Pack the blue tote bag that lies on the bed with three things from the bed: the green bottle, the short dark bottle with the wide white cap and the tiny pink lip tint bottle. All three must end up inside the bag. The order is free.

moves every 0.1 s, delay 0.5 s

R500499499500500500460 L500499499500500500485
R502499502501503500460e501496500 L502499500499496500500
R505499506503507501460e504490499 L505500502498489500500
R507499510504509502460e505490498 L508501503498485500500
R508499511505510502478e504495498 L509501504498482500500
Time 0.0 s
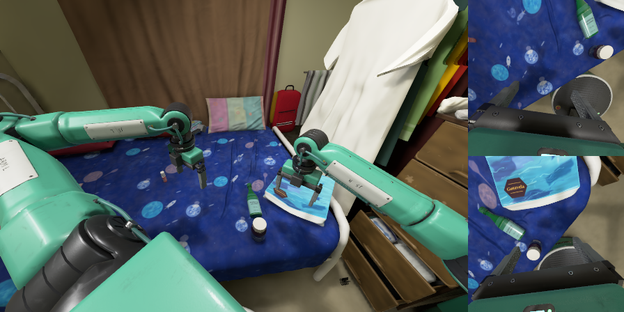C536 R555612343500600500580500439110e612577273 L463594347501600500579499439110e373544325

R511498516506514503500 L513501505496477501500e531590534
R514498521507518504500 L517501507495472501500e538572532
R517498526508521506500 L522501509494468503500e534533527
R519498529509524507500 L525502510494462504500e527507522
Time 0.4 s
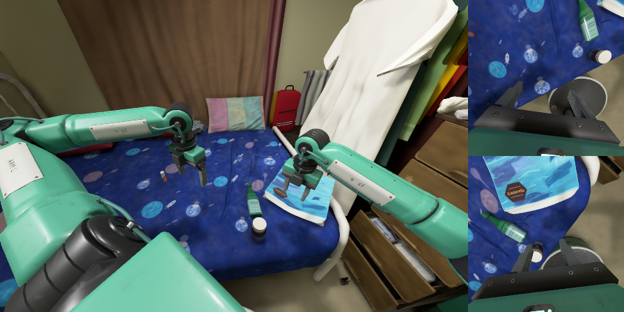C536 R556612346499600503574503433035e613574272 L465595348501600498587498450095e375552330

R521498532510527509500 L528502512493457505500e525497521
R521498533511528510500 L528503512492454506500e523490519
R521497533511529512500 L527503512492452508500e523491518
R521496534510530514500 L527503512491450510500e523492517
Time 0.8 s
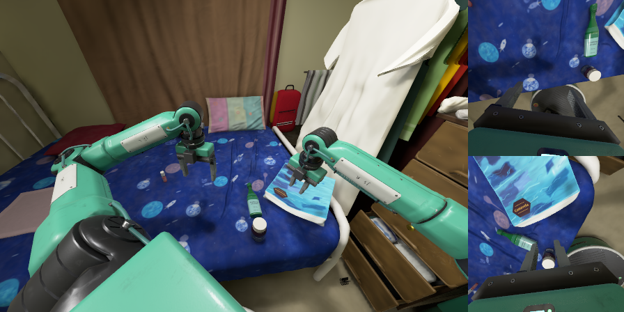C536 R562612354495599514555514418033e615575271 L472595351501600491599497487095e387577342

R522497534510530516500 L528504512491449512500e527499517
R521497533510529517500 L527505512491450514500e525500515
R521497533509529519500 L527507511491450515500e526499514
R521496533509528520500 L527507511491450517500e526500513
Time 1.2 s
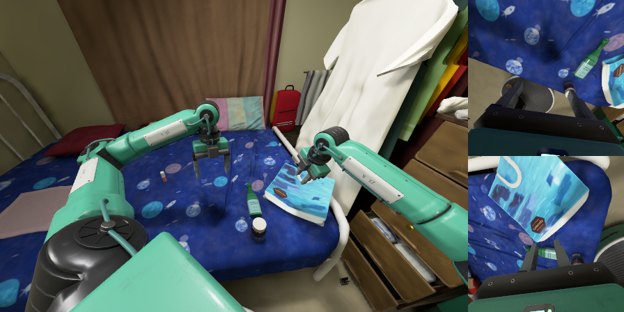C536 R570611368490595530516532407033e615579270 L483597357502598480586509550095e397575350

R521496533509526521500 L527508511491451518500
R521495533508525521500 L527508511491452520500
R521495533507523522500 L526509512491453521500
R520495532506521522500 L525509511491456522500
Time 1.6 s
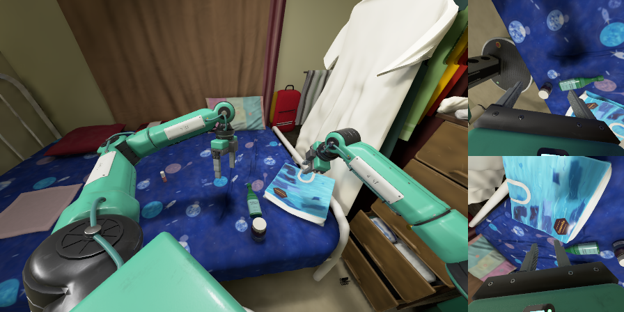C536 R580611383484586548467541415033e613584269 L495600362502594467528531591095e408574357

R521496532506520522500 L526510511491458522500
R520495530506518521500 L526510511492460523500
R517495526505515519500 L524509511492463522500
R514495522504513518500 L523508509492466521500
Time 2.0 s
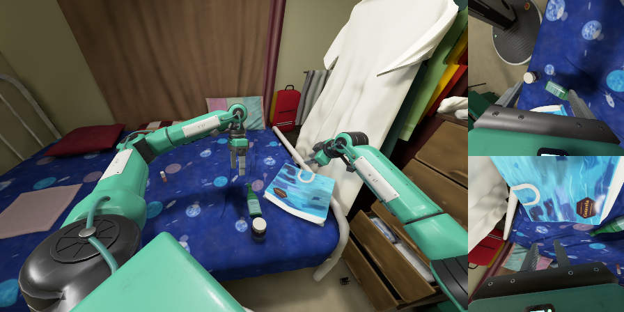C536 R589609397479575563428532438033e609587272 L506603368503589455455541579095e419576361

R509496515504509514500 L520507508493469521500
R504497506 L517506507494473520500
R501498500501502501500 L512504505496480515500
hold
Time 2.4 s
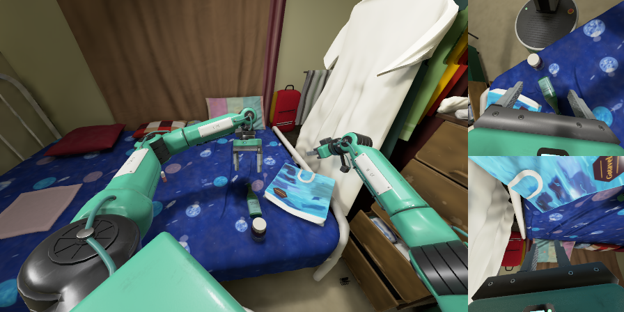C536 R596608408476564573410513459033e603587275 L515607372504584446413529539095e428577364

L501499499500498501500
hold
L500499499500500500500
hold
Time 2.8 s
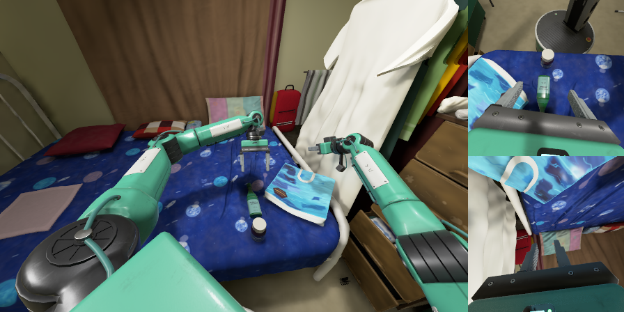C536 R600608414475557578405500470033e598584279 L524611377505579439400501493095e439578366

R500498498
R500497497
R499497496 L501498499
hold
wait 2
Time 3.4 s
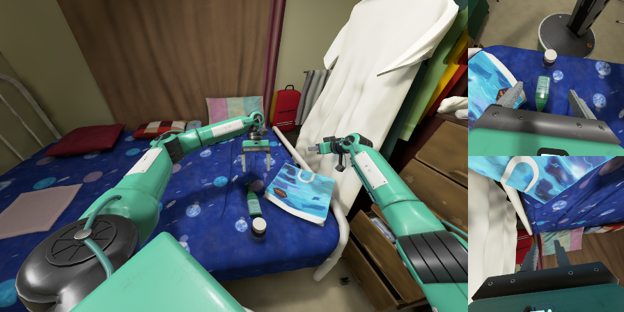C536 R600608414475557578405500470033e598584279 L524611377505579438400500491095e440578366

R500499498 L500500499
R500503498e496504503 L500504499e501503501
R500510498e496510503 L500510499e501509501
R500518499e496516503 L500517499e502517500
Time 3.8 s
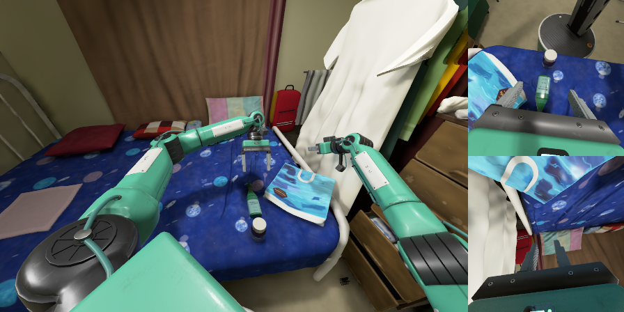C536 R599607413475557578405500470033e599585279 L524611377505579438400500492095e440578366

R500522499e496520502 L500522499e502523500
R500525498e496522502 L500525499e502525500
R500521498e497520502 L500522499e502522500
R500520498e497519502 L500520499e502521500
R499518498e497518502 L500518499e502521500
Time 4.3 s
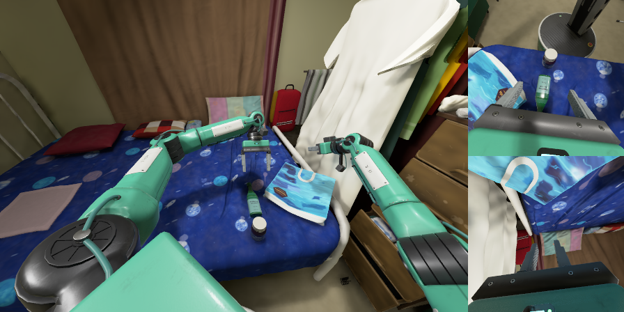C536 R600608413475558578405500470033e598586279 L524611377505579438400500491095e440578366

R499517498e497517502 L500518499e502520500
R500514498e497516502 L500515499e502518501
R500516498e497516502 L500516499e502518500
R500515498e497515502 L500515499e502517500
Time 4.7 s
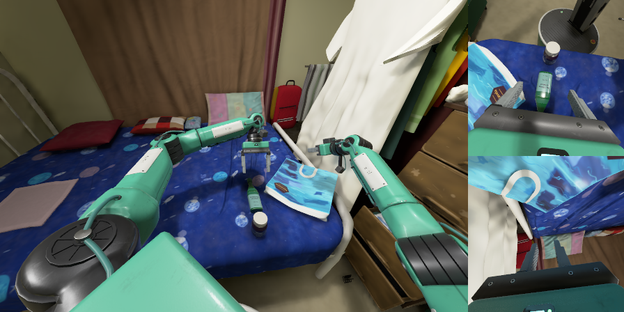C536 R600609414475557578405500470033e598586279 L524612377505579438400500491095e440579366

R500514499e498514502 L500514499e502516500
R500516499e498516502 L500516499e502519501
R500520498e498520502 L500520499e502523500
R500520498e497520502 L500520499e502522500
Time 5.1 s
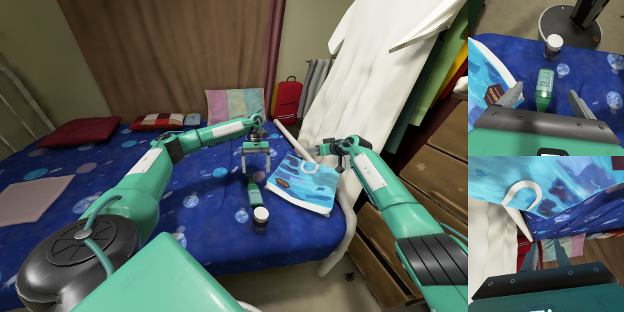C536 R600609413475557578405500470033e598586279 L524612377505579438400500491095e440579366

R499517498e497518502 L500518499e502520500
R499515498e497516502 L500515499e502518500
R500512499e498513502 L500512499e502516501
R500506499e499509503 L500506499e503512501
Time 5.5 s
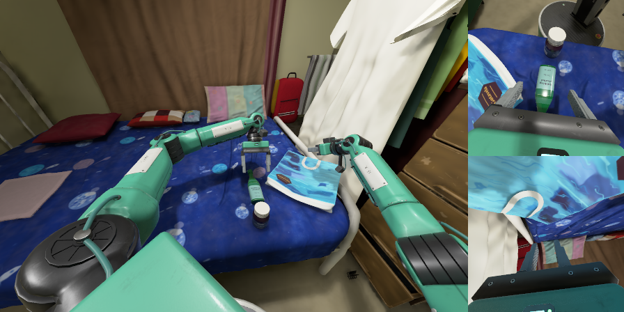C536 R600609414475557578405500470033e598585279 L524612377505579438400500491095e440578366

hold
hold
L500499499
hold
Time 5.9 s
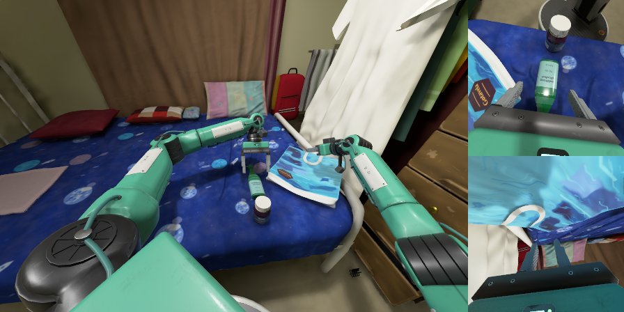C536 R600609413475558578405500470033e598586279 L524613377505579438400500491095e440579366

L500501499
R499507499 L500510494
R499517501 L499523489
R498525502 L498529487500499500500
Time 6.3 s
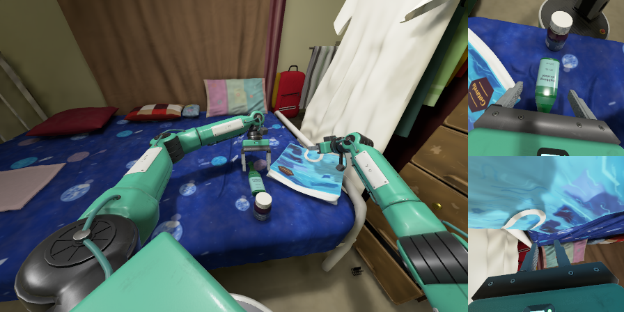C536 R600607414475557578405500470033e598584279 L524610377505579438400500492095e440577367

R498526501500499500500 L498525489
R499523499 L499515493
R499517499 L500506497
R500513499
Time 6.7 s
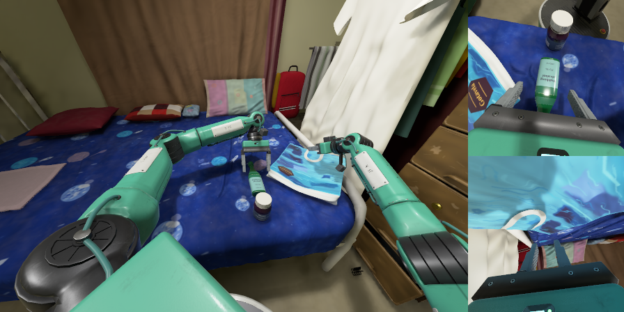C536 R600609414475557578405500470033e597585280 L524614376505579438400500492095e439579366

R500513498
R500509498
R499502498
hold
